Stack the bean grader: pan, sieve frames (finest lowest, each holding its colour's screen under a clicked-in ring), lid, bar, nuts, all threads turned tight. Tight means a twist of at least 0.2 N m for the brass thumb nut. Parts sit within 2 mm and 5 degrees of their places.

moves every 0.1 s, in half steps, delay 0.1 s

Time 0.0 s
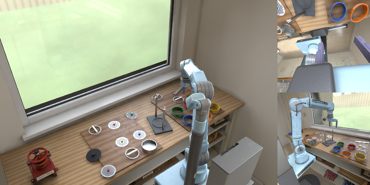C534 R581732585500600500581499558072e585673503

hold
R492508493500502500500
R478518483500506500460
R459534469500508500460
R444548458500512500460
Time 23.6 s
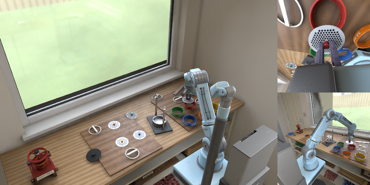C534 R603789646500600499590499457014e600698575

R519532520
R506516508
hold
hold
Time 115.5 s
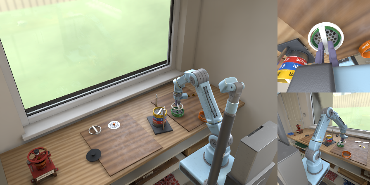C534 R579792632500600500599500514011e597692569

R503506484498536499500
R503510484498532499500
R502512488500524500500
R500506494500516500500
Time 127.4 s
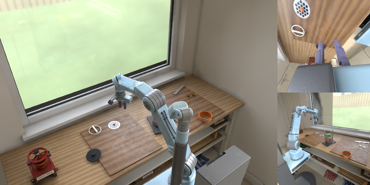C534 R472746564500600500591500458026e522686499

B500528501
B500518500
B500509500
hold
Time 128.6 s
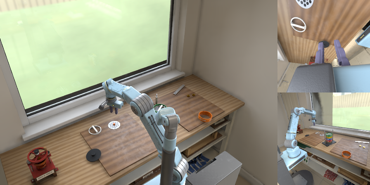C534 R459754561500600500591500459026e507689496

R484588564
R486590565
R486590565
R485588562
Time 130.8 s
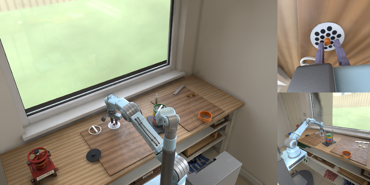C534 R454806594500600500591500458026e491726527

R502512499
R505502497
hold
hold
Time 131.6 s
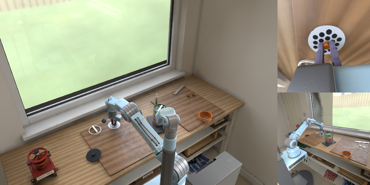C534 R454809593500600500591500459014e491726527

R514454502
R541438504
R567432508
R583430511
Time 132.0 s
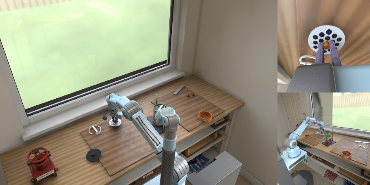C534 R458800594500600500591500459014e494721526

R589432510
R589436509
R587436510
R589436510500500500500
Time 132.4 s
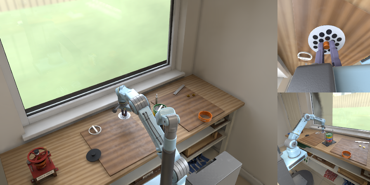C534 R477786596500600500591500459014e506708524

R589436510
R587436510
R587436510
R587436510
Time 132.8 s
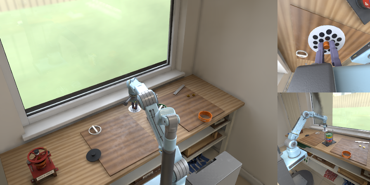C534 R497771598500600500591500459014e517699521

R591434511
R586436512
R588436512
R595448510
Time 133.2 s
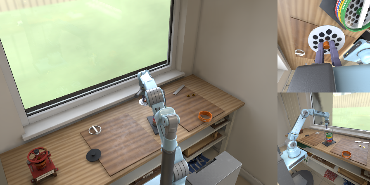C534 R516757600500600500591500459014e527693520

R599466512
R605486513
R607504514
R605524513
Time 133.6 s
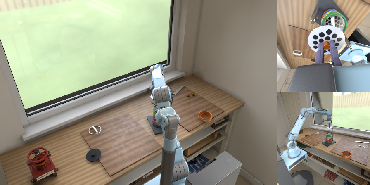C534 R538749602500600500591500459014e537691521

R601540512
R597550511
R597552511
R595552512
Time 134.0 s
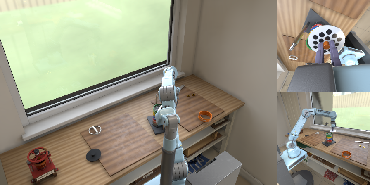C534 R560757605500600500591500459014e546693525

R595550512
R597550511
R597550511
R596550513
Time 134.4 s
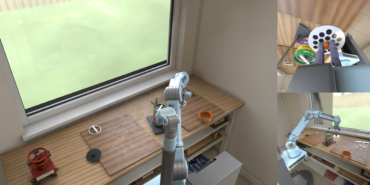C534 R581768607500600500591500459014e555698532

R596550513
R597552511
R597552511502500501500
R596552513
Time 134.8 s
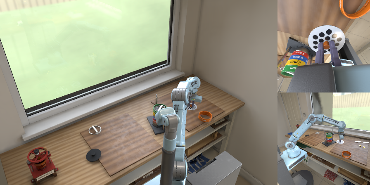C534 R603779609500600500591500459014e567707539

R596550513
R591550511
R581548508
R556540507500502500500
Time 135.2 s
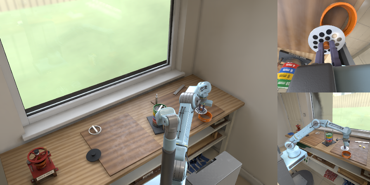C534 R624791612500600500591500459014e581719545

R532530506
R512516502
hold
hold
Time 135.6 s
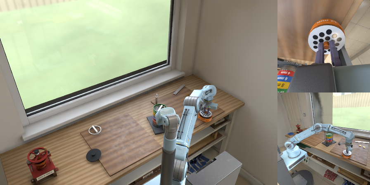C534 R632798613500600500591500458014e588727547

hold
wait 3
R499504498
R496510493
R495512494
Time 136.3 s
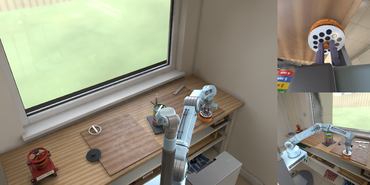C534 R632798612500600500591500458014e587727547

R499514498
R500522500
R500530500
R499530502
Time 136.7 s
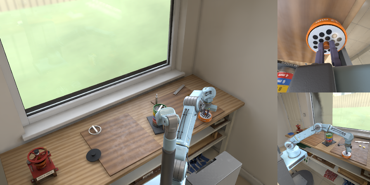C534 R632801612500600500591500458014e587727547

R500526500
R500514500
hold
R500502500
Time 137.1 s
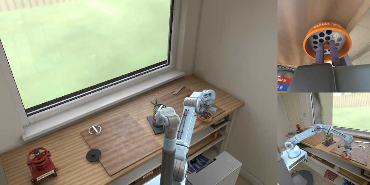C534 R632806612500600500591500458014e587729548

hold
hold
R500500500
R500500500500500500511
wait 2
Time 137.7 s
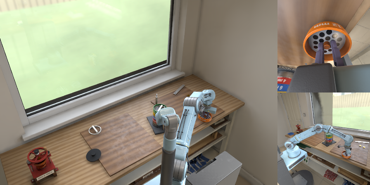C534 R632807612500600500591500458023e587729548

R500498500
hold
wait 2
R498498501
R498494501
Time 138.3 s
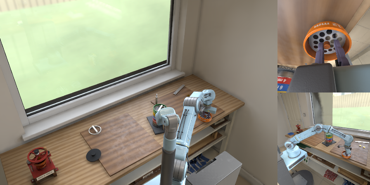C534 R632806612500600500591500458025e587729548

R498476501
R494454500500498500497
R476440497500496500500
R452434492500494500500
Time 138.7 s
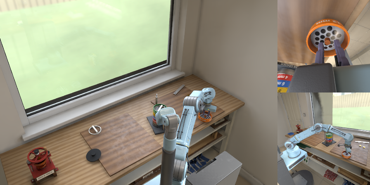C534 R631801612500600500591500459025e587726547

R427440486500490500500
R409448483500486500500
R401452482500486500500
R403454481499486502500
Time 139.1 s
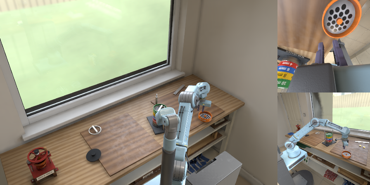C534 R616788609500600500594500465022e576713542

R401452480499486502500
R401452482500486500500
R401452482500486500500
R403454483498486499500
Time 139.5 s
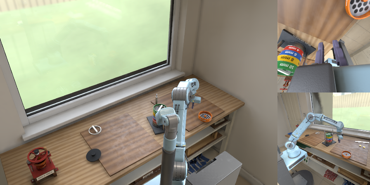C534 R594777606500600501597500475022e564701534

R401452482498486499500
R399454482500486500500
R399466482500486500500e452476466
R397478481499484502500e452482473
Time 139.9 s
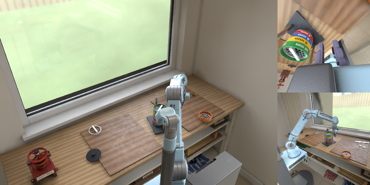C534 R572767602500600500599500486022e553693525

R393488482499484502500e458484474
R391496479500484500500
R391502481500484500500
R393504482498486499500
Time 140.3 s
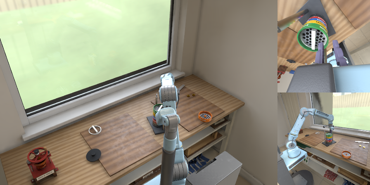C534 R549764598500600501600500498022e544689519

R393504482500486500500
R389506481500484500500
R393510480500484500500
R393516480500484500500
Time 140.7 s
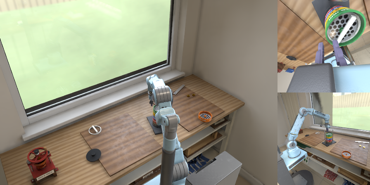C534 R525765594500600500600500509022e535689516

R395526480500486500500
R397532481500486500500
R396534483499486502500
R399534482499486502500
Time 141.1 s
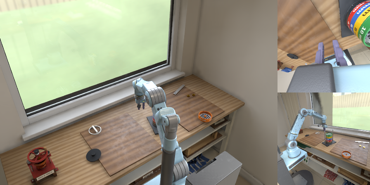C534 R502770590500600500598500520022e525692516

R399536482500486500500
R396536483500484500500
R396534483500484500500
R397534481500486500500
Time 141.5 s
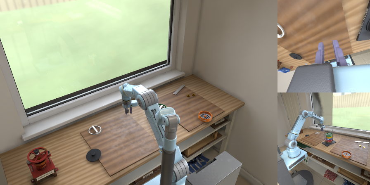C534 R479778586500600500595500531022e515698518

R397534481500486500500
R399536482500486500500
R399536482501486502500
R395536480501486502500
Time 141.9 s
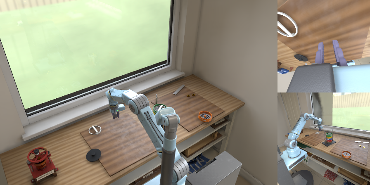C534 R457785582501600500591500541022e502707520

R396534483500486500500
R398536483500486500500
R403538483500486500500
R413538484500486500500
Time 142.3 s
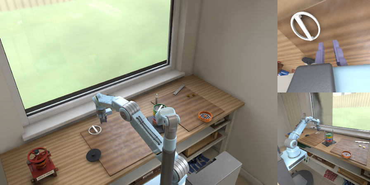C534 R434793579500600500586500551022e489722522

R440534490
R470528495501496502500
R490516499
hold
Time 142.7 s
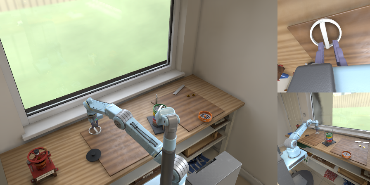C534 R420801576500600500582500557022e481736522

hold
R500500500
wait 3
R502510501
R501520502498498499500
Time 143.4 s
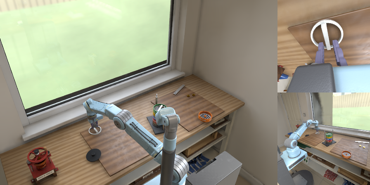C534 R420801576500600500582500557022e480736522

R499522502
R499518502500498500478
R504508501
R505502504
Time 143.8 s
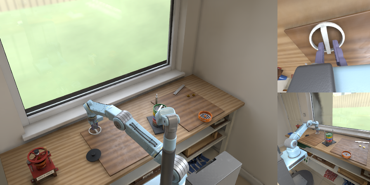C534 R420806576500600500581500558020e480739523

hold
hold
hold
R506480502500502500500
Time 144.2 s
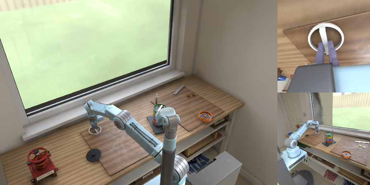C534 R421806577500600500581500558011e480738523

R516458503
R544448507500506500500
R572452512501510498500
R590456515500512500500
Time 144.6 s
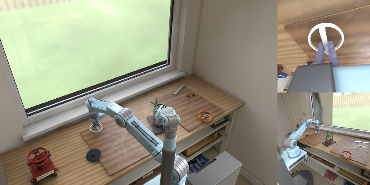C534 R425799578500600500583500556011e484731523

R595460517500514500500
R599462518500514500500
R600460516498514499500
R599460518499514498500
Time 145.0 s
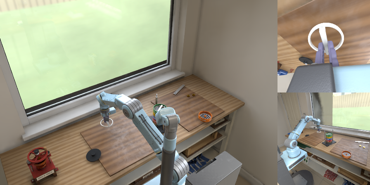C534 R446790581499600500588501547011e496713521

R599462518501514498500
R601460518500514500500
R599460518500514500500
R597462517500514500500
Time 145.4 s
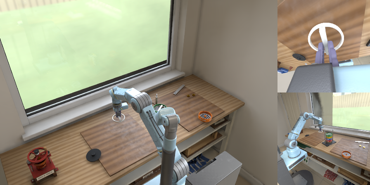C534 R468781585500600500593500538011e509702519

R597462517500514500500
R599462518498514499500
R599462518498514499500
R599460518501514498500
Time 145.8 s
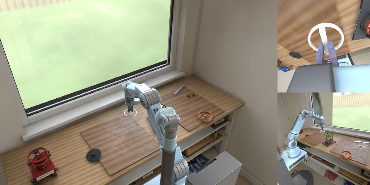C534 R490773588499600500596501527011e521694517

R599462518501514498500
R601470518500514500500
R603480519500514500500
R605490520500516500500
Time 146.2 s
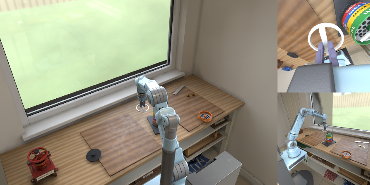C534 R512765592500600500599500517011e531690516

R605498520500516500500
R605500520500516500500
R607500520500516500500
R609500521500514500500
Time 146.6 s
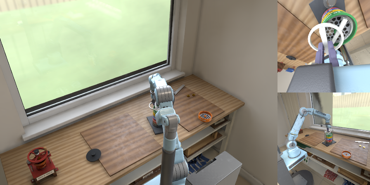C534 R535763596500600500600500505011e539689518

R607502520500514500500
R607502518501516498500
R603506519501516498500
R601516518500514500500
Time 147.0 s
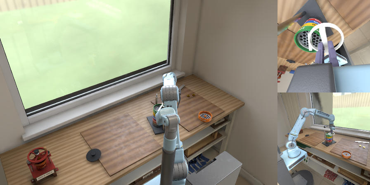C534 R559764600500600500600500493011e548691522

R601530518500514500500
R601538518500514500500
R597542519500514500500
R597544519500514500500
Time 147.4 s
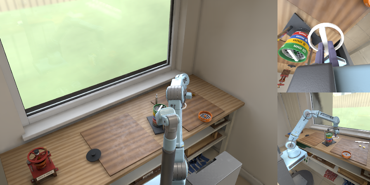C534 R581769604500600500598500483011e557696529

R597544517500514500500
R597542517502514499500
R597542517502514499500
R597542517500514500500
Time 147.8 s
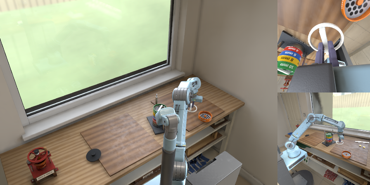C534 R603779608500600500596500472011e568705537

R597544517500514500500
R593544518500514500500
R581542514500512500500
R559536512500508500500
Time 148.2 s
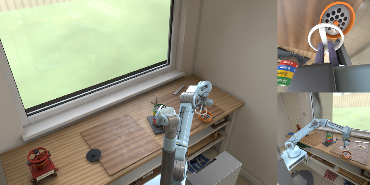C534 R624788611500600500593500462011e581718544

R534528506
R510514503502502499500
hold
R500498500
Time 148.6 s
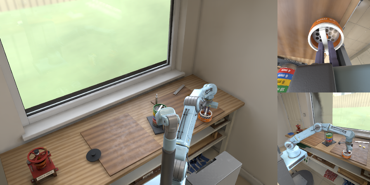C534 R633795612500600500591500459011e588726546

hold
hold
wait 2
R497506495
R496514493
